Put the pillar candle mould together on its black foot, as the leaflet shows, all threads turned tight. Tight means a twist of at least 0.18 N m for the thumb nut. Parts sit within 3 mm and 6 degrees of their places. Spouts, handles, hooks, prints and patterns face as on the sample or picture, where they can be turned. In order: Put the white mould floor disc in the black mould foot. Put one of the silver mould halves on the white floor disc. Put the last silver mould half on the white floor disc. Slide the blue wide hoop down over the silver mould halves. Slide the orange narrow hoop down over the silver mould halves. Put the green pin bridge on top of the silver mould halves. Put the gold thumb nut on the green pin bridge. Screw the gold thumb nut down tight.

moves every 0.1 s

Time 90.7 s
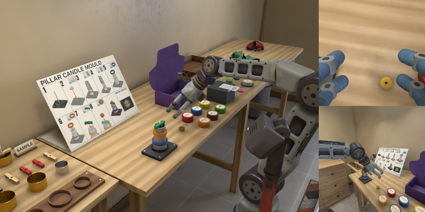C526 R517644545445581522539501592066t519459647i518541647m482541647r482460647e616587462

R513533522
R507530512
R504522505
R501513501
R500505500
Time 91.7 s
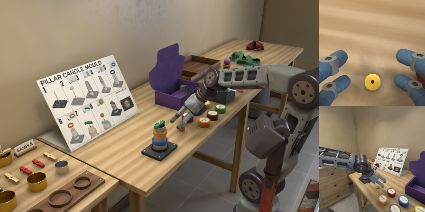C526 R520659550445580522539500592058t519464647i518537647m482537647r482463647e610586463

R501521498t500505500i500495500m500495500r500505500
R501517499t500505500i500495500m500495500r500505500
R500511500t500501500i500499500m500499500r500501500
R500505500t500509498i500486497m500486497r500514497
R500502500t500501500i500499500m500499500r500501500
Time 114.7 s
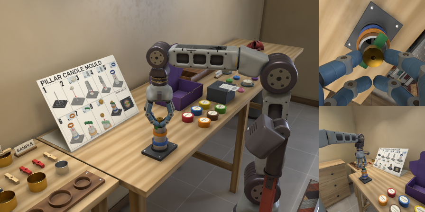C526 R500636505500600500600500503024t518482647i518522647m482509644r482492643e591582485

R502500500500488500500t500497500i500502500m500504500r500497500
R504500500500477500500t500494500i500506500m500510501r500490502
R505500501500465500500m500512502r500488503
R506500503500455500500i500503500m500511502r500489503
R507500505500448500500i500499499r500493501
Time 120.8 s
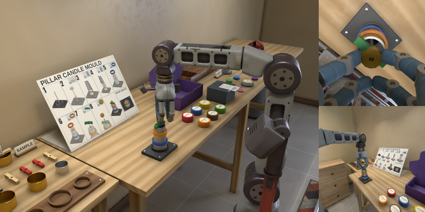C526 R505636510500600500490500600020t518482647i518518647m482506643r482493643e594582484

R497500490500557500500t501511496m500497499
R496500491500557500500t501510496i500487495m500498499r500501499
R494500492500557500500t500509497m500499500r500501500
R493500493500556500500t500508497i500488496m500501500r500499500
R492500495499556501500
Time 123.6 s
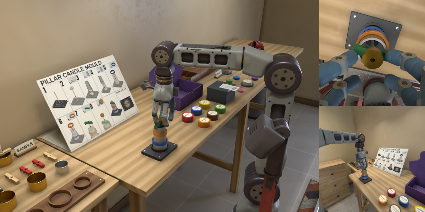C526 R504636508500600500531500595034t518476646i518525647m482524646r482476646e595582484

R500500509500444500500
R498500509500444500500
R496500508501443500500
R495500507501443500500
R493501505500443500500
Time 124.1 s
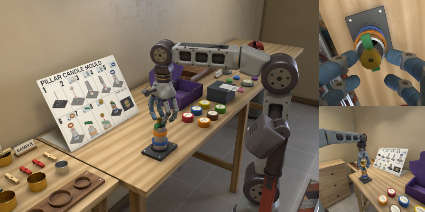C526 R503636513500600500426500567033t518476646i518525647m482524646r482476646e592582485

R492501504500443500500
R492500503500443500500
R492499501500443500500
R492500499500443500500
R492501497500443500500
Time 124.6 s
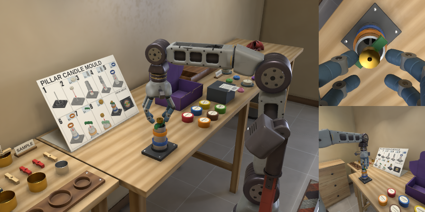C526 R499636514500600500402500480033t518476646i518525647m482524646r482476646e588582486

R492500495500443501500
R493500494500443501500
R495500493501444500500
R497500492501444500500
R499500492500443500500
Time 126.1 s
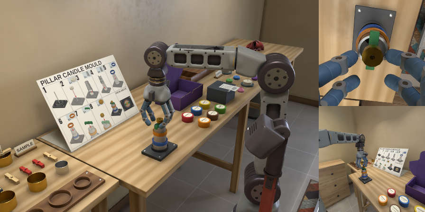C526 R498636506500600500591500459033t518476646i518525647m482524646r482476646e590582486

R500500500500501500500t500505500i500494499m500496500r500504500
R500500500500502500500i500494500
R500500500500502500500t500505500m500496500r500504500
R499500500500503500500t500505500i500499500m500495500r500505500
R499500501500507500500i500501500
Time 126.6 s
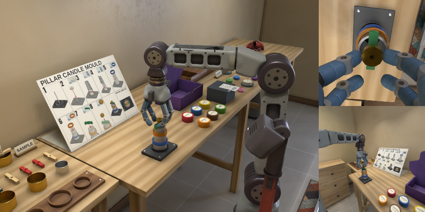C526 R498636506500600500589500455023t518482647i518521647m482519646r482481646e589582486

R498500501500513500500t500505498i500490497m500493498r500507498
R497500502500523500500t500517492i500471487m500476489r500524489
R496500504500534500500t500528485i500458476m500464478r500536478
R496500506500545500500t500525486i500463479m500474484r500526484
R496500507500552500500t501524489i500465483m500481490r500519490
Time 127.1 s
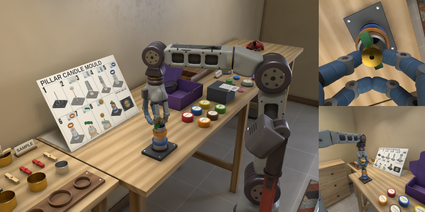C526 R496637508500600500549500413019t518483646i518518646m482505641r482495641e588582486

R497500508500556500500t501522490i500468485m500484492r500516492
R499499508500557500500t501521491i500470486m500485493r500515493
R501500508500557500500t500519492i500472488m500487494r500513494
R503500507499557500500t500518492i500475489m500490495r500510495
R505500506499557500500t500516494i500479492m500492497r500508497
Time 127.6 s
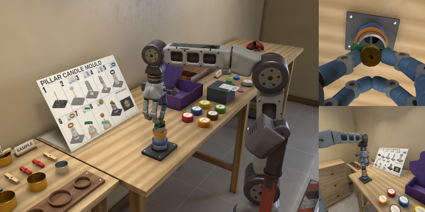C526 R496636512500600500449499414019t518482647i518517646m482506642r482495642e586583487

R506500506500557500500t500515495i500482493m500495498r500505498
R507500504500557500500t500514495i500483494m500496498r500504498
R508500502499557500500t500513496i500485495m500497499r500503499
R508500500499557500500t501512496i500488496m500499500r500501500
R508500499499557500500t501511496i500490496m500501500r500499500
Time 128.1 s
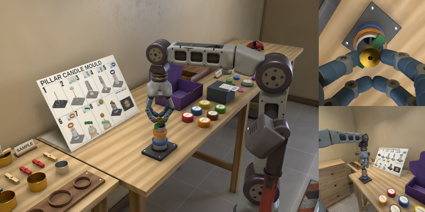C526 R499636515500600500401500490020t518481647i518517647m482507643r482493643e589582486

R508500497500558500500t501510497i500492497m500502501r500498501
R508500495500558500500t501508497i500493498m500503501r500497501
R506500493499557500500
R505500492499557501500
R503501491500557500500t500509497i500491497m500499500r500501500
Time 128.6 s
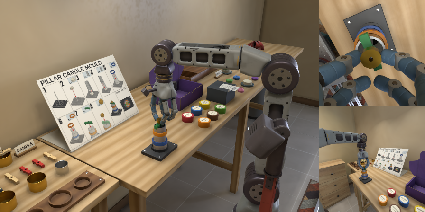C526 R504636512500600500450500587021t518481647i518518647m482510644r482491644e593582485

R502500491500557500500t500512496i500488496m500497499r500503499
R500500490500557500500t500513496i500486495m500495498r500505498
R498500490500557500500t501511496i500487495m500497498r500503498
R496500491499557500500t501508497i500488496m500501500r500499500
R495500492499557501500t501506498i500490497m500504502r500496502
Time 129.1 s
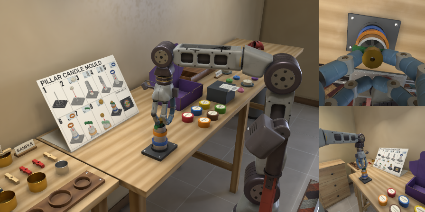C526 R504636508500600500550500586020t518483647i518519647m482508643r482492643e595582484

R493500493500556501500t500505498i500491497m500504502r500496502
R492500494500556500500
R491500496500557500500m500502500r500498500
R491500497500555500500i500489497m500501500r500499500
R494500499499536500500t501506498i500487496m500499499r500501499
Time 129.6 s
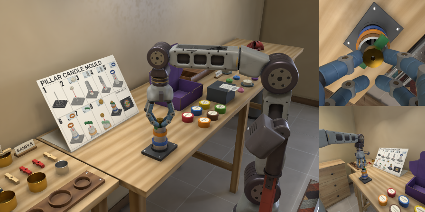C526 R500636505500600500600500505021t518483647i518520647m482511644r482489644e592582485

R498500499499514500500t501508497i500484494m500495498r500505498
Rt500509497i500483494m500494498r500506498
hold
Rt500508497i500487495m500498499r500502499
Rt500503499i500495499m500501500r500499500
R500500500500498500500t500499500i500501500m500502500
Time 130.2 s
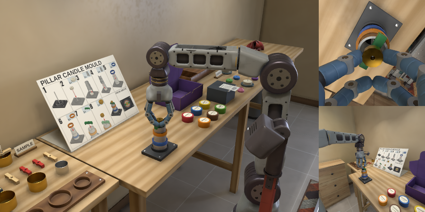C526 R500636505500600500600500499021t519483647i518520647m482508643r482492643e591582485

R500500500500497500500r500498500
R500500499500496500500t500499500m500502501
R501500499500493500500t500499500i500501500r500497501
R502500500500487500500t500497500i500502500m500504501r500496501
R504500501500476501500t500494500i500506500m500510501r500490502
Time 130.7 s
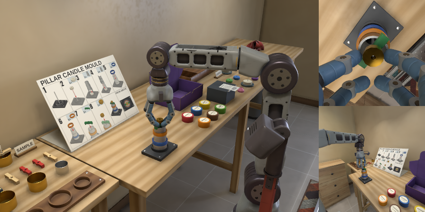C526 R500636505500600500599500511026t519481647i518523647m482510644r482490643e592582485

R505500502500466501500i500504499m500511502r500489502
R506500503500455500500i500502499m500510502r500490502
R507500504501448500500i500499500m500507502r500493502
R507500506501444500500
R505500507500443500500i500499500
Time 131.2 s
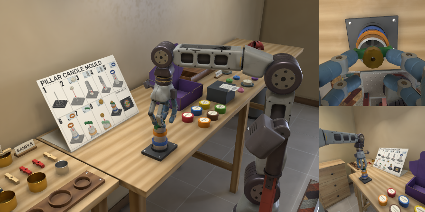C526 R504636508500600500550500587034t519476647i518525647m482523646r482477647e595582484

R503501508500443500500r500499500
R502500508500443500500m500501500r500499500
R500500509501443500500
R498500509500443500500
R496500508500443500500
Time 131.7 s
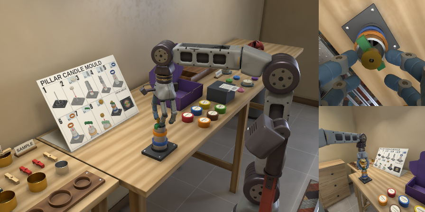C526 R504637512500600500459500591033t519476647i518525647m482524647r482476647e594582485

R495500507500444500500
R493500505501444500500
R492500504500443500500
R492500502500443500500
R492500501500443501500
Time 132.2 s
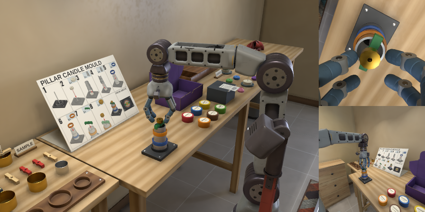C526 R500636514500600500400500501033t519476647i518525647m482524647r482476647e590582486

R492500499500443501500
R492501498500443500500
R492501496501443500500
R493500494501444500500
R495499492500444500500
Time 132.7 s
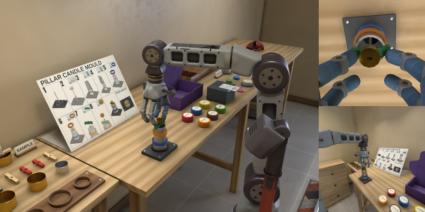C526 R496637512500600500449500414033t519476647i518525647m482524647r482476647e586582487

R497500492500443500500
R498500492500443500500
R500500492500443500500
R502500492500443500500
R504500492500443501500
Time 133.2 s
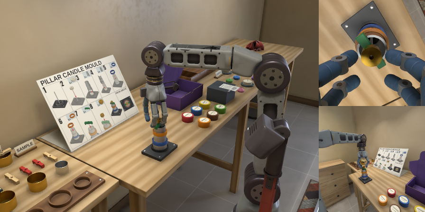C526 R496637508500600500540500408033t519476647i518525647m482524647r482476647e587582486

R505500493500444501500
R506500494500446500500
R504500496501464500500
R502500499500486500500
hold
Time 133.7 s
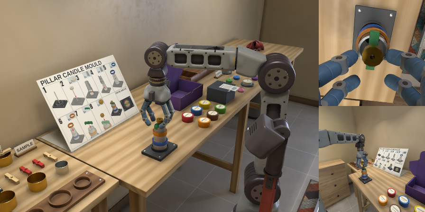C526 R498637506500600499591500459033t519476647i518525647m482524647r482476647e590582485

R500500500500500500500
Rt500502500i500498500m500499500r500501500
R500500500500501500500t500506500i500495500m500495500r500505500
R500500500500502500500i500495500
R499500500500503500500t500506500i500495500m500495500r500505500
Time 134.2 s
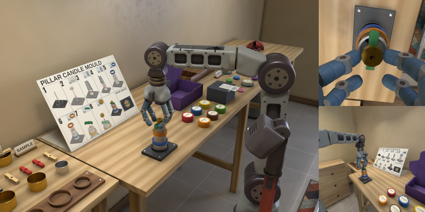C526 R498637506500600500590500457024t519481647i518521647m482520647r482480647e590582485

R499500500500503500500i500495500m500495500r500505500
R499500501500507500500t500512495i500483493m500484494r500516494
R499500501500512500500t500523488i500466482m500468483r500532483
R497501502500523500500t500527485i500462477m500467480r500532480
R496500504500534500500t500522489i500469484m500483491r500517491
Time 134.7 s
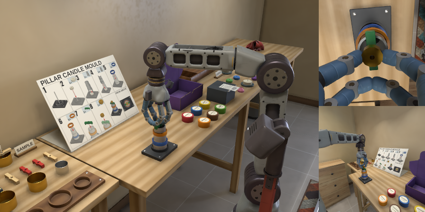C526 R497637506499600500576500435019t519484646i518518646m482505641r482495641e589582486

R496499506500545500500t500519491i500472486m500487493r500513493
R496499507500553500500t500518492i500474488m500489495r500511495
R498500508499556500500t500517493i500475489m500490495r500510495
R499500508499557500500i500476489
R501500508500557500500t500517493i500477490m500491496
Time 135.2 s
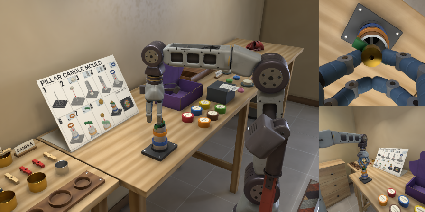C526 R495637511499600500488500401019t518483646i518518646m482506641r482495641e586582487

R503500507500557499500t500516493i500478490r500509496
R504500506499557500500i500479491m500492496r500508496
R505500505499557500500t500516494i500480492r500507497
R507500504499557500500t501516493
R508500502500557500500t501517493r500508496
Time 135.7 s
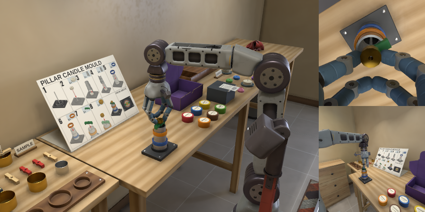C526 R498637514500600500408500460019t518482647i518517646m482506642r482494642e587582487

R508500500500557500500
R508500499499557500500
R507500497499557500500
R507499495500557500500
R506499493500557501500
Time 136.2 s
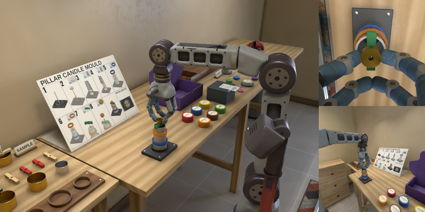C526 R502637514501600500413501550019t518482647i518517646m482506642r482494642e591582485

R504500492500558501500t500516493i499481492m500493496r500507496
R502500491500558501500
R501499490500557500500
R499499490499557500500t501518493i499479491m500491496r500509496
R497500491499557501500t501519492i499476489m500489495r500511495
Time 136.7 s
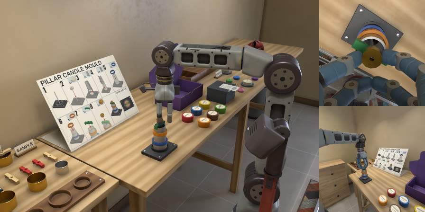C526 R505637510501600500501500600019t517483646i518518646m482506641r482494641e595582484

R495500491500557501500i499475489
R494499492500556500500t501517492i499476489m500490495
R492499494500556500500t501516493i499477490m500491496r500509496
R491500495500557501500t501515493i499478490m500492496r500508496
R491499497500557501500t501514494i499478491m500493497r500507497
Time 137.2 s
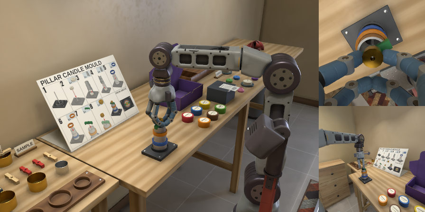C526 R502637506500600500591500540019t518484646i518519646m482506642r482494642e594582485

R491499498500554500500i499479491
R493499499500536500500i498478491
Ri498479491
Rt500513495i498479492m500493497r500507497
R500500501500500500500i498479492m500494497
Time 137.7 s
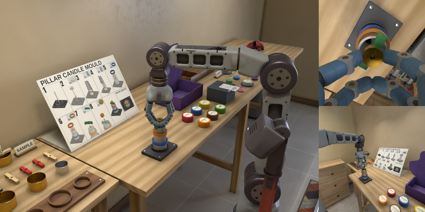C526 R500637505500600499600500499020t519484646i518519646m482506642r482494642e591582485

Ri498479492r500506497
Rt500510496i499483494m500495498r500505498
R500499500501498501500t500504498i500493498m500498499r500502499
Rt501500500i500501500m500501500r500499500
R500500500500497500500t500499500
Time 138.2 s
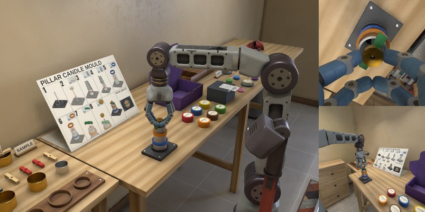C526 R500637505499600500600501500023t519482646i518521647m482507642r482493642e592582485

R500500500500496500500m500501500r500499500
R501500500500493500500t500499500i500500499m500501500r500499500
R502500500500487500500t500497500i500502500m500502500r500498500
R504500501500476500500t500494500i500505500m500509502r500491502
R505499502500465500500t500495500i500506500m500512503r500488503
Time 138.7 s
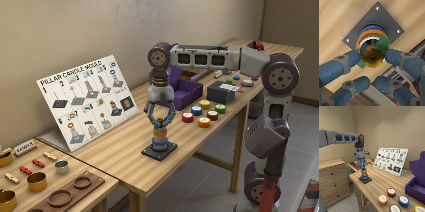C526 R501637506500600500596501528031t519478646i518525647m482512643r482488643e593582485

R506499503500454500500i500503500m500512503r500488503
R507500504500445500500i500499500m500509502r500491502
R507500506501441500500
R505499508501440500500m500503501r500497501
R503499509500440500500r500498501
